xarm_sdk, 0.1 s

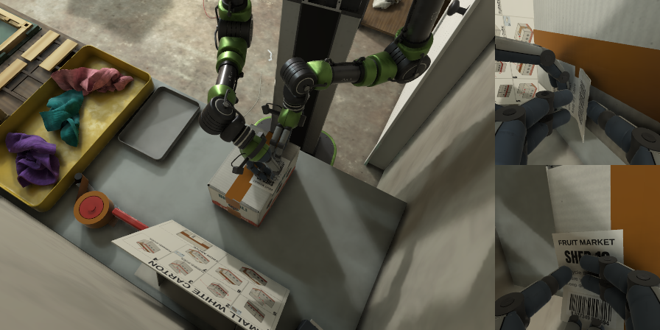R 444 18 168, 8 42 -90, -17 -89 -43, 8, tips 0 -14 145, 12 11 146, -12 11 146. L 381 20 176, 77 -3 -63, -63 12 -77, 13, tips 0 16 146, 12 -13 146, -12 -14 146. Base. Camera 838 112 1062, -40 -16 -90, -36 93 -1
right.set_servo_cartesian([444.3, 18.4, 168.3, -154.8, 0.0, -10.8])
right.set_gripper_position(54)
right.move_thumb(0.0, -14.2, 145.4)
right.move_index(11.5, 11.1, 145.7)
right.move_middle(-11.5, 10.8, 145.7)
left.set_servo_cartesian([380.7, 20.2, 175.6, -129.5, 4.1, -95.9])
left.set_gripper_position(88)
left.move_thumb(0.0, 16.5, 146.3)
left.move_index(11.5, -13.4, 146.2)
left.move_middle(-11.5, -14.0, 146.5)
base.move(0.0, 0.0, 0.0)

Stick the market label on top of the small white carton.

right.set_servo_cartesian([444.2, 18.3, 163.7, -154.9, 0.0, -10.8])
right.set_gripper_position(123)
right.move_thumb(0.0, -14.5, 145.5)
right.move_index(11.5, 20.1, 149.6)
right.move_middle(-11.5, 21.8, 149.7)
left.set_servo_cartesian([358.3, 26.1, 178.0, -129.8, 4.1, -95.9])
left.set_gripper_position(84)
left.move_thumb(0.0, 15.3, 146.0)
left.move_index(11.5, -12.7, 146.2)
left.move_middle(-11.5, -14.1, 146.4)
base.move(-0.1, 0.0, 0.0)
